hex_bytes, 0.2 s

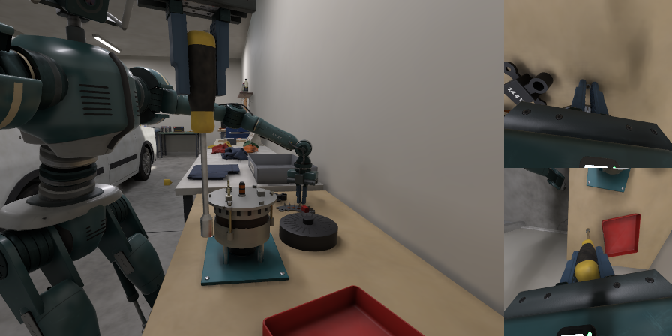R -55 -38 280, 0 100 2, 89 -1 46, 29. L 198 315 937, 0 100 0, 87 0 -49, 10. Base. Camera 327, 0 19 98, 100 0 0

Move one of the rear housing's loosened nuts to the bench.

800800800800800800FFF805801801800800800C4C800800800
